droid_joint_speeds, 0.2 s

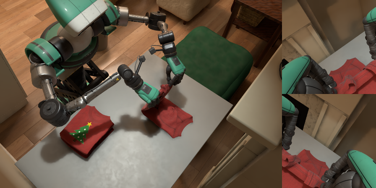R joints 105 36 -71 105 61 -79 65, 597 -21 954, 7 21 -98, 99 10 9, 0, tips 17 36 125, 22 51 126, 4 50 125, -13 47 122, -27 49 109. L joints 90 45 -52 106 64 -79 43, 609 110 957, 5 -21 -98, -97 21 -10, 0, tips 16 -37 125, 22 -51 126, 4 -50 126, -13 -47 122, -28 -49 109. Torso joints 126. Base. Camera 899 -602 1952, -30 47 -83, 80 60 5

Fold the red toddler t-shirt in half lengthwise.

[-0.06, -0.12, -0.02, -0.33, 0.05, 0.11, -0.23, 1.00, 0.000, 0.000, 0.000, 0.000, 0.000, 0.000, 0.000, 0.000, 0.000, 0.000, 0.000, 0.000, 0.000, 0.000, 0.000, -0.01, -0.17, -0.05, -0.34, -0.01, 0.08, -0.16, 1.00, 0.000, 0.000, 0.000, 0.000, 0.000, 0.000, 0.000, 0.000, 0.000, 0.000, 0.000, 0.000, 0.000, 0.000, 0.000, 0.000, 0.000, 0.000, 0.00]
